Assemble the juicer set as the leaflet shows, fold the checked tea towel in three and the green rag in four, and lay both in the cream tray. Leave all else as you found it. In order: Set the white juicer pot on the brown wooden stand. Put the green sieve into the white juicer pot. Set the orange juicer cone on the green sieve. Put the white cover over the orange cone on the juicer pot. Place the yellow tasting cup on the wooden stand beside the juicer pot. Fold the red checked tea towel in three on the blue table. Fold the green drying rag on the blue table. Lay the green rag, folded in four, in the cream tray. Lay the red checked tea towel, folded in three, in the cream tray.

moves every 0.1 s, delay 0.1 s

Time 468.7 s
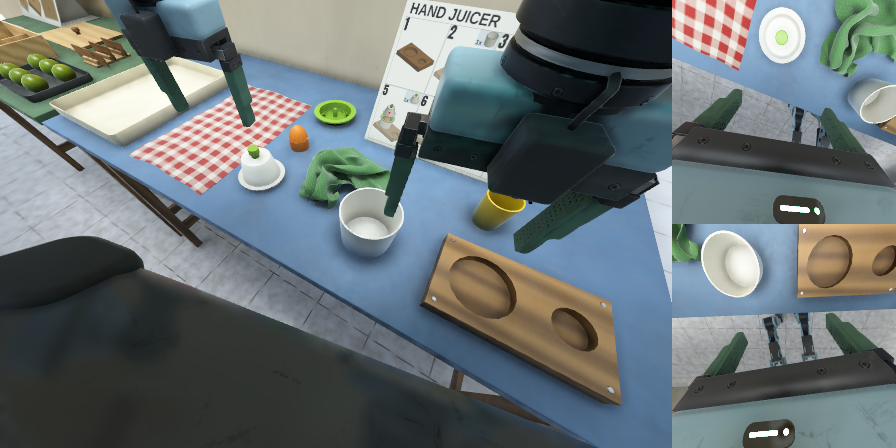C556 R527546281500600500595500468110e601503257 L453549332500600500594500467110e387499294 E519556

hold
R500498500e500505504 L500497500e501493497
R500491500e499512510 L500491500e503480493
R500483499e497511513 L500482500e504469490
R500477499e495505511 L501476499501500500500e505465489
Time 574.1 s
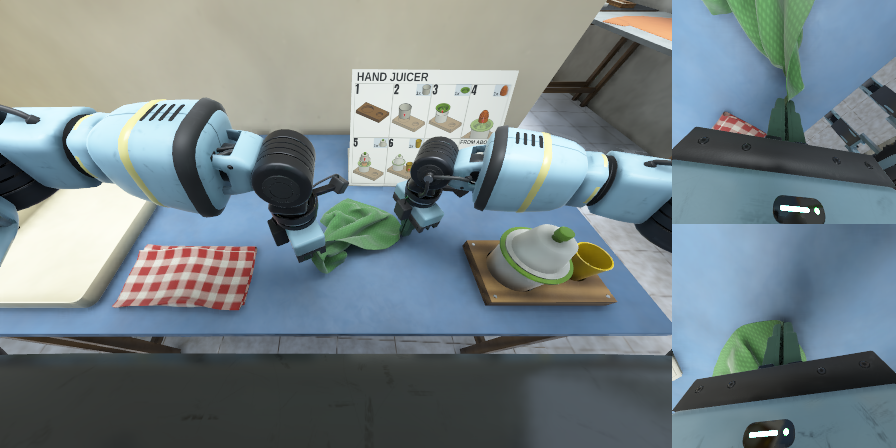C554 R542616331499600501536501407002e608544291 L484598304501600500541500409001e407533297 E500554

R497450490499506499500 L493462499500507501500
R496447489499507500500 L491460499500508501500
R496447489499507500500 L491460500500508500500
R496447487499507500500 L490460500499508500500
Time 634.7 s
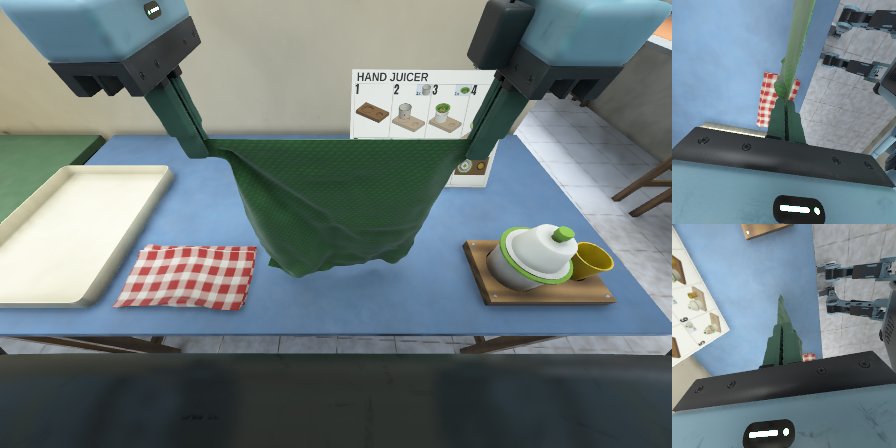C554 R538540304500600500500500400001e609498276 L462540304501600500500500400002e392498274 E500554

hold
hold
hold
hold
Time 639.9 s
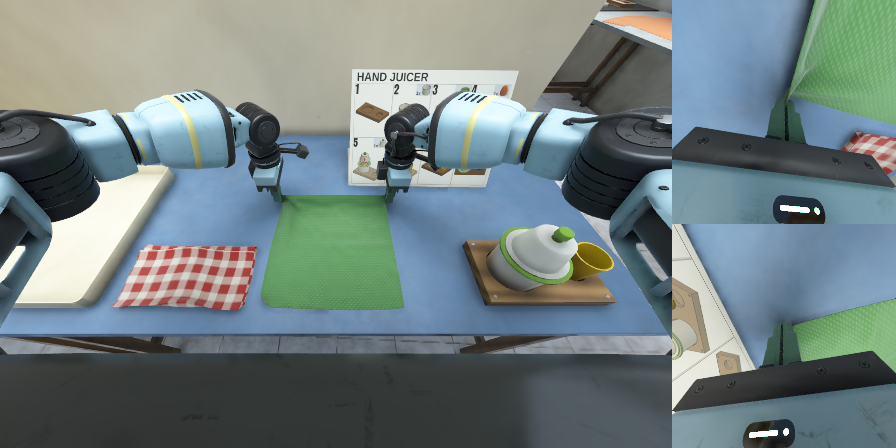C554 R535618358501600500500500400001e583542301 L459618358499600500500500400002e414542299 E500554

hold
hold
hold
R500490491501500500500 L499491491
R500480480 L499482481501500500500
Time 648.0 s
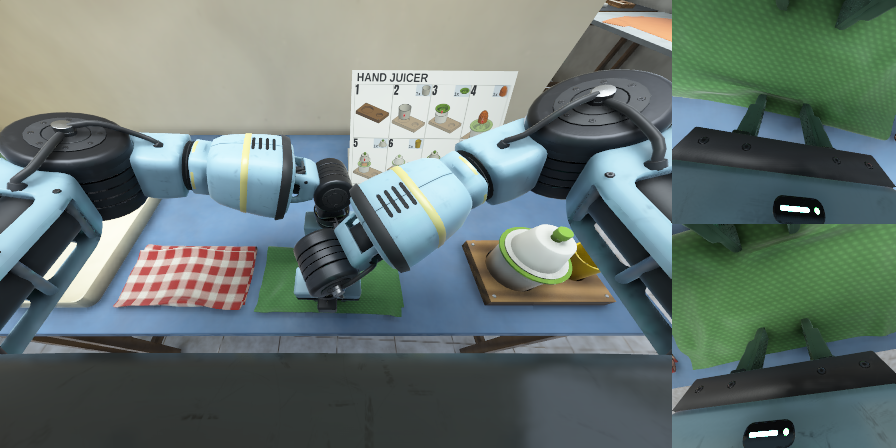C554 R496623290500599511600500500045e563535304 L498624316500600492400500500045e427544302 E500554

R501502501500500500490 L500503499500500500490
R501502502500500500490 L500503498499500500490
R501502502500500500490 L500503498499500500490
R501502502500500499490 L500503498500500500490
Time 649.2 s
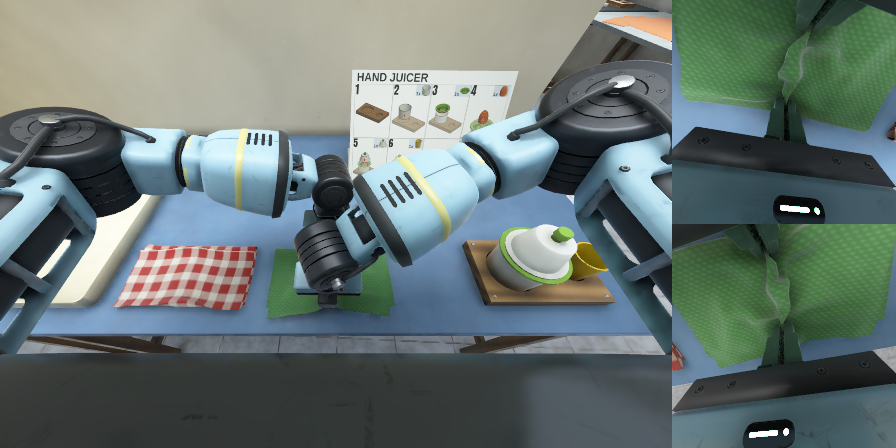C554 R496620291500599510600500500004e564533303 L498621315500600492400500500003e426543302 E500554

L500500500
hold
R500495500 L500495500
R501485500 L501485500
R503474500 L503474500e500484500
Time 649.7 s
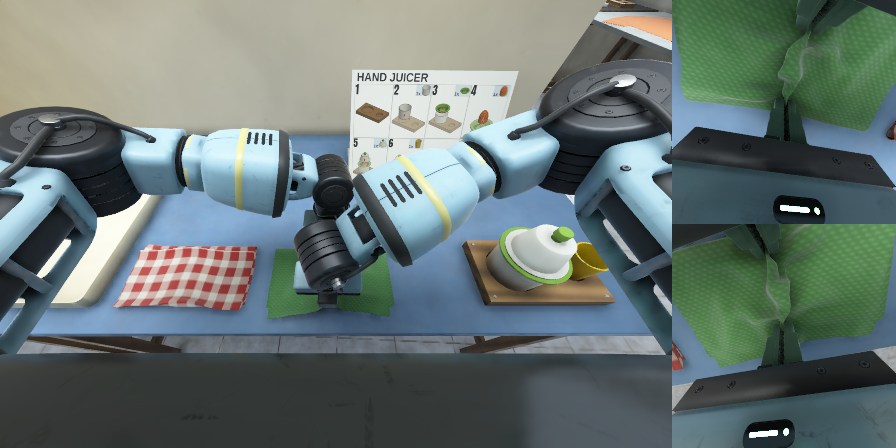C554 R496619291500599511600500500004e565531303 L498620315500600492400500500003e426541302 E500554

R504464499 L504463500e499476499
R505456500 L505456499e499475498
R507454500 L507454499e502478498
R510456499 L511456499499501500500e508477498
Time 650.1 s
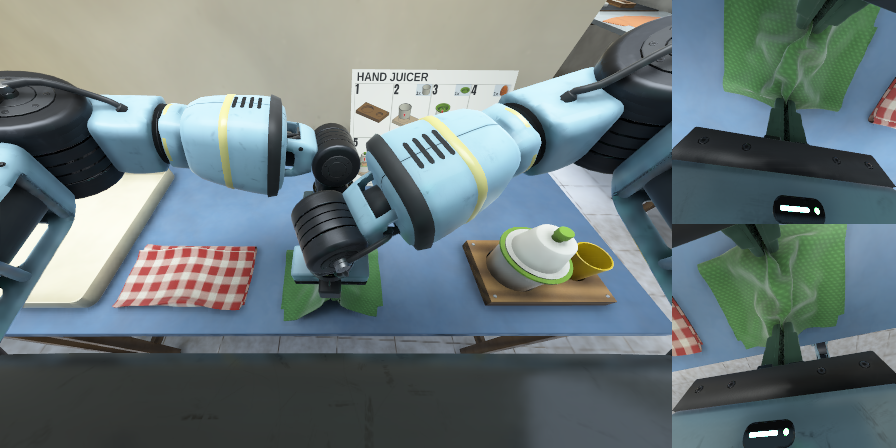C554 R498602291500599511600500500004e571520301 L499603315500600492400500500003e426531301 E500554

R515458499 L516457499
R520460500e526475487 L520458500
R523463499 L522461499
R522468499 L522466499
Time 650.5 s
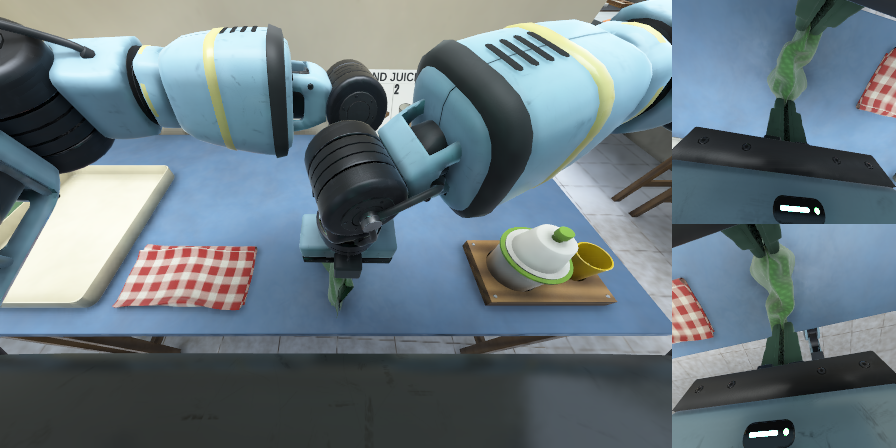C554 R505583291500599511600500500004e582509295 L507584315500600491400500501003e434522300 E500554

R517478499 L517476499
R510487500 L510486500
R504493500 L504493500
L501498500
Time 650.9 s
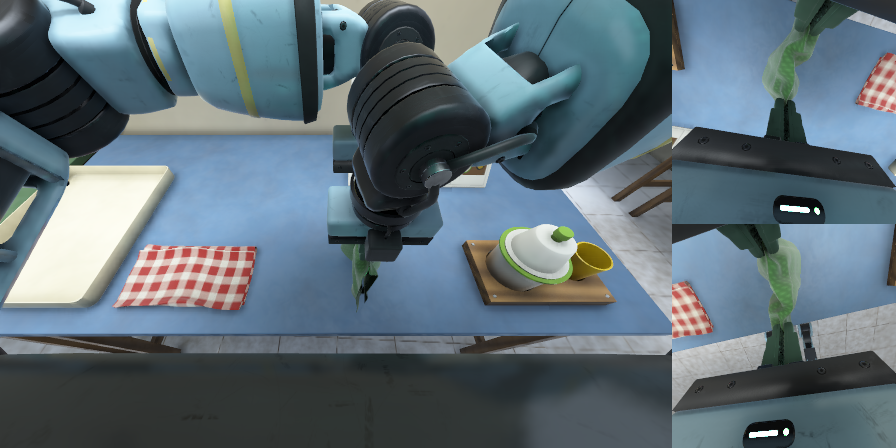C554 R512574290500599511600500500004e588507292 L513574315500600491400500501003e439519300 E500554

hold
hold
hold
hold
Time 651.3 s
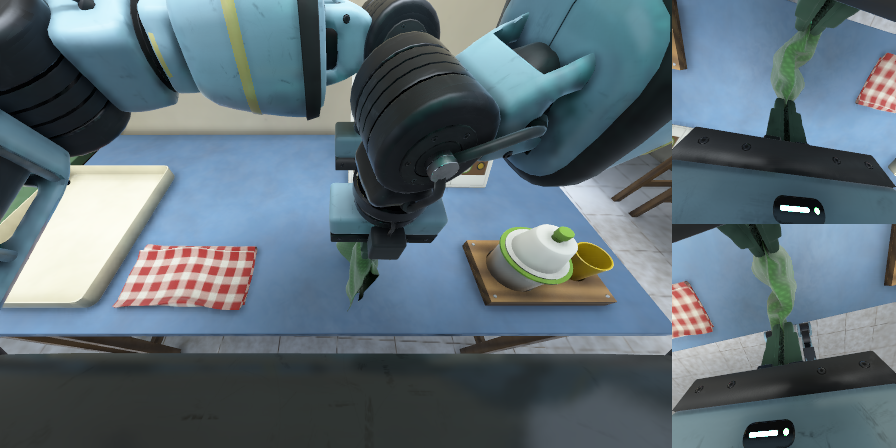C554 R512574290500599511600500500004e588507292 L513574314500600491400500501003e439519300 E500554

hold
hold
hold
hold
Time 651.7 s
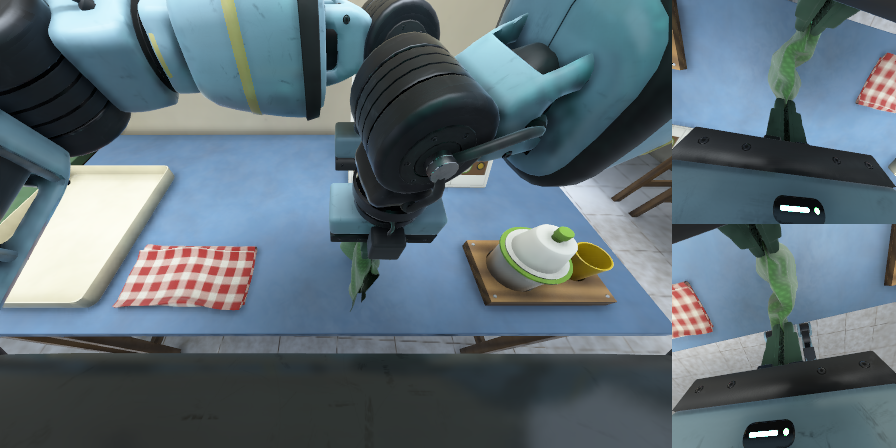C554 R512574290500599511600500500004e588507292 L513574314500600491400500501003e439519300 E500554

B500501500
B500503500
R500500500 B501506500
B501508500
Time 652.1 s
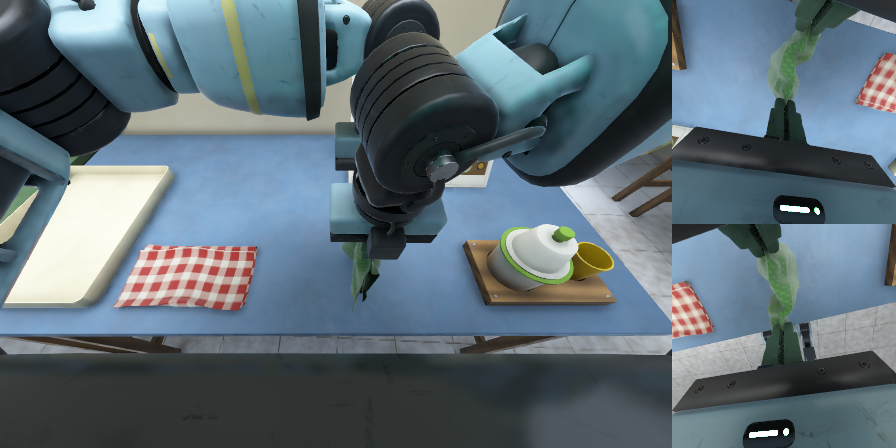C554 R512574290500599511600500500004e587507292 L513574314500600491400500501003e438519300 E500554

B501510500
B501513500
B501515500
B501517499
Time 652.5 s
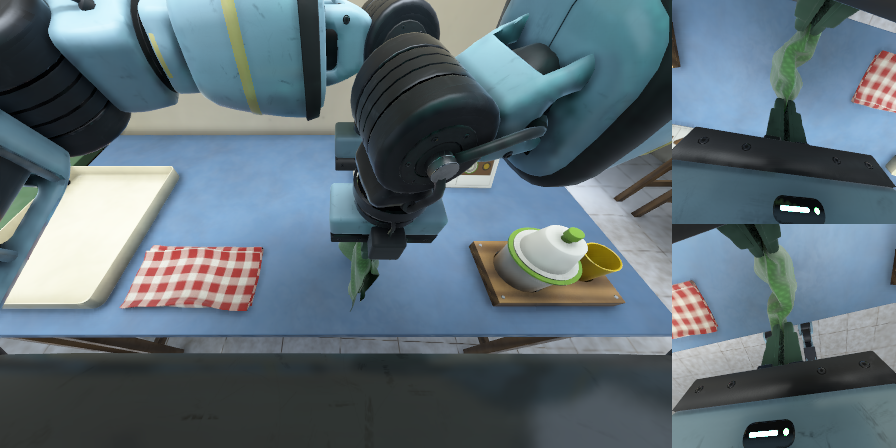C554 R512574290500599511600500500004e587507292 L513574314500600491400500501003e438519300 E500554

B501519499
B502521500
B502522500
B502524500
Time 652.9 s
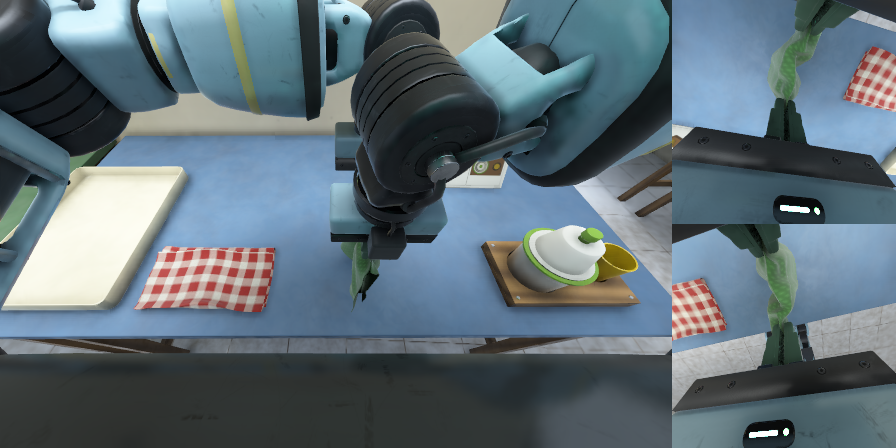C554 R512574290500599511600500500004e587507292 L513574314500600491400500501003e437519300 E500554

B502527499
B502529499
B502530499
B503531500
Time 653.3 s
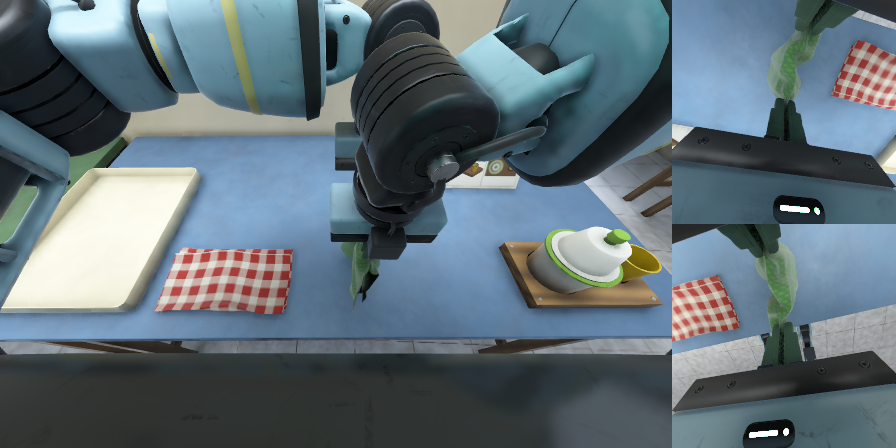C554 R512574290500599511600500500004e587507292 L513574314500600491400500501003e437519300 E500554

B503532500
B503534500
B503535499
B503536499
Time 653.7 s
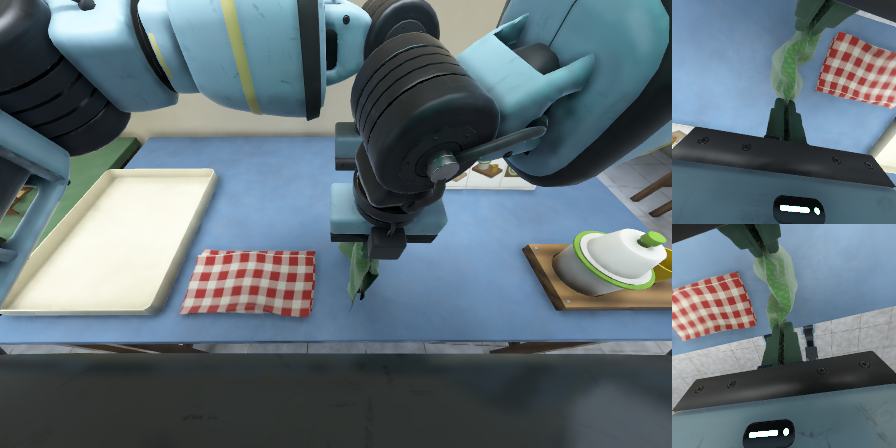C554 R512574290500599511600500500004e586507292 L513574314500600491400500501003e437519300 E500554

B503537499
B503538499
B503539500
B503539500
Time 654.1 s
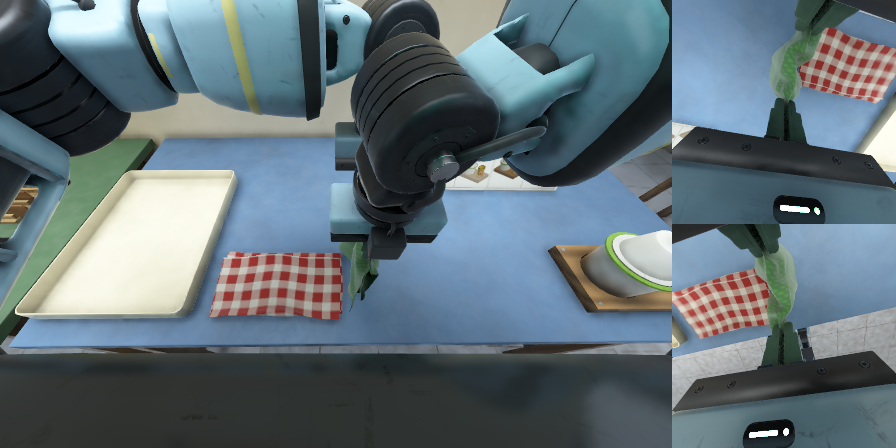C554 R512574290500599511600500500004e586507292 L513574314500600491400500501003e436519300 E500554

B503539499
B503539499
B503540499
B503540499
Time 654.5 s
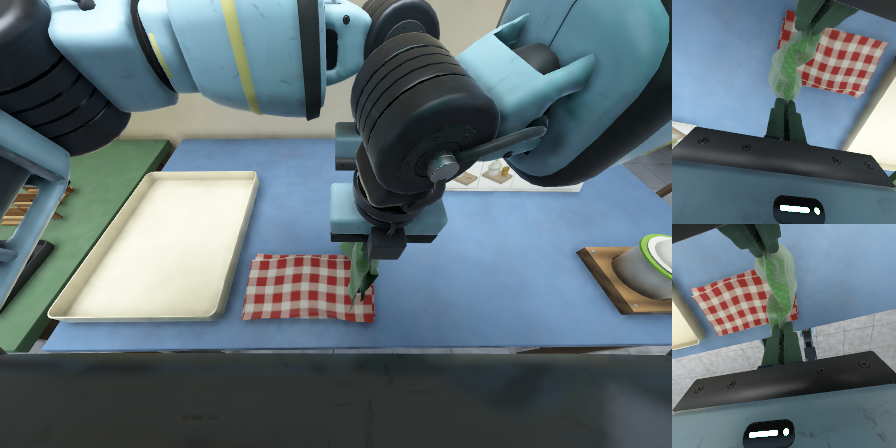C554 R512574290500599511600500500004e586507292 L513574314500600491400500501003e436519300 E500554

B503540500
B503539500
B504539499
B504539499
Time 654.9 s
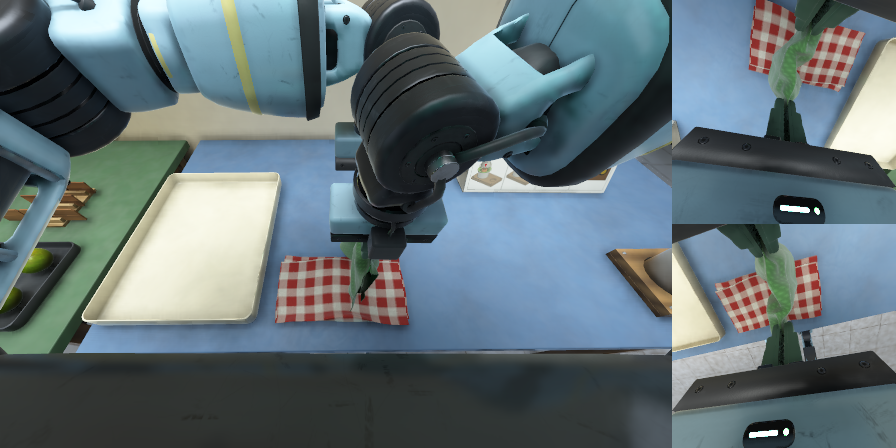C554 R512574290500599511600500500004e586507292 L513574314500600491400500501003e437519300 E500554

B503538499
B503537500
B503536500
B503535499
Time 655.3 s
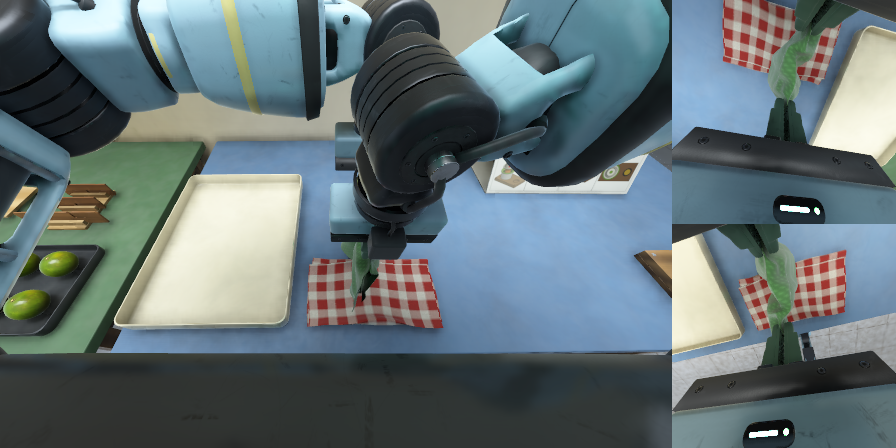C554 R512574290500599511600500500004e586507292 L513574314500600491400500501003e437519300 E500554

B502534499
B502532499
B503531500
B503530500
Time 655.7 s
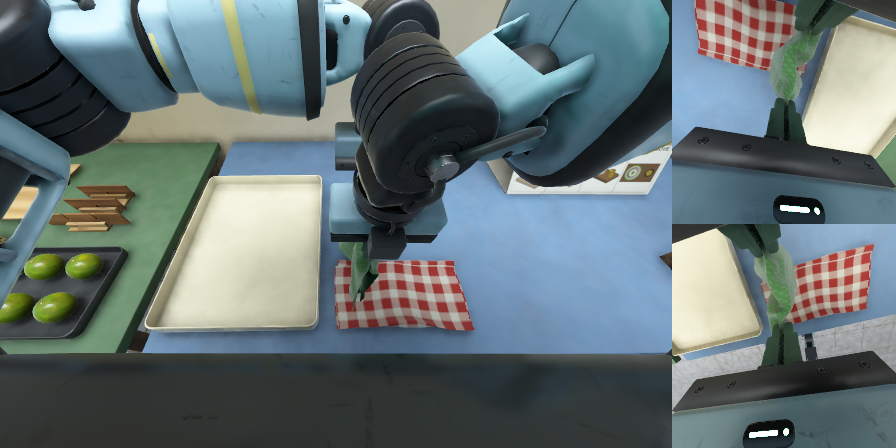C554 R512574290500599511600500500004e587507292 L513574314500600491400500501003e437519300 E500554

L500500501 B502528500
B502526499
B502524499
B502522500
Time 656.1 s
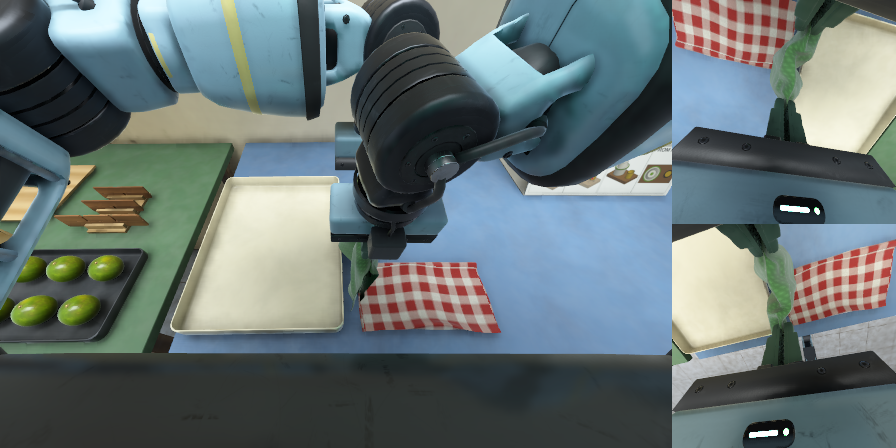C554 R512574290500599511600500500004e587507292 L513574315500600491400500501003e438519300 E500554

B502521500
B501519500
B501516499
B501514500
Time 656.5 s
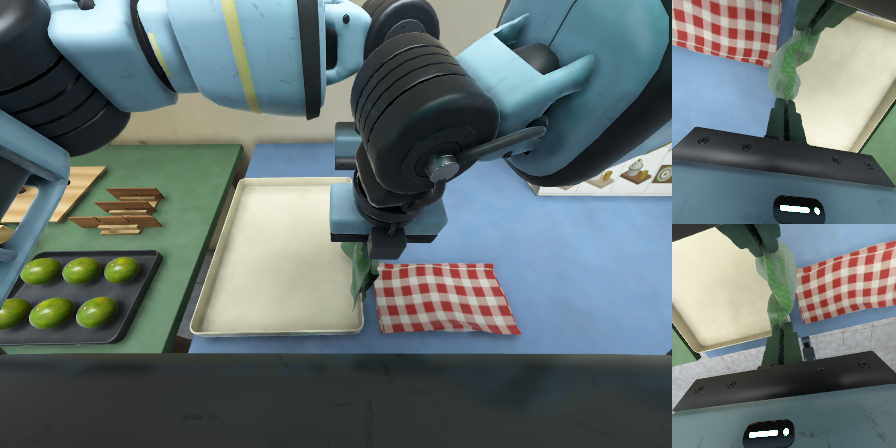C554 R512574290500599511600500500004e588507292 L513574314500600491400500501003e438519300 E500554

B501512500
B501510500
B501508500
B500506500
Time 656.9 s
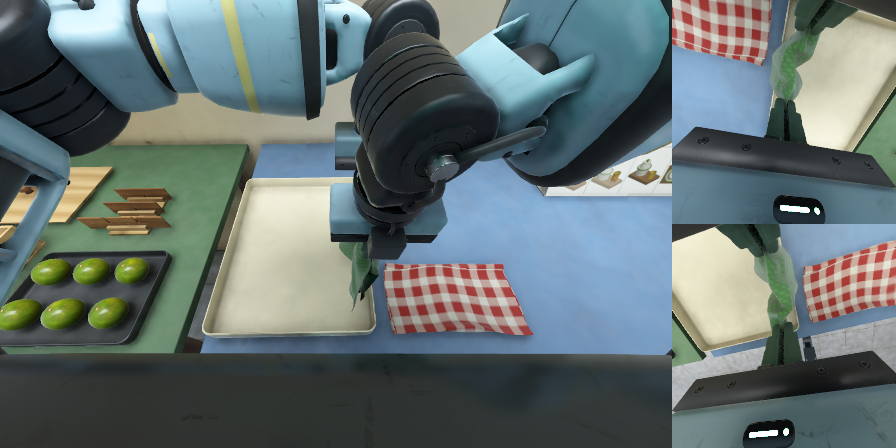C554 R512574290500599511600500500004e588507292 L513574315500600491400500501003e439519300 E500554

hold
hold
hold
hold
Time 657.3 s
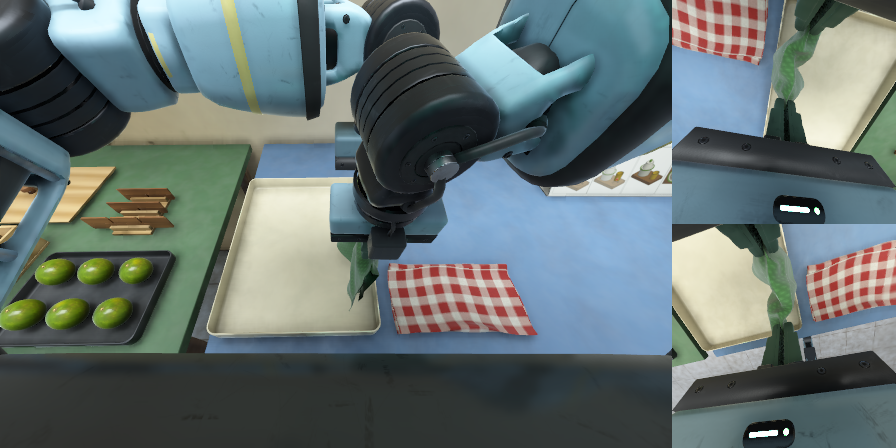C554 R512574290500599511600500500004e588507292 L513574315500600491400500501003e439519300 E500554

hold
hold
hold
hold
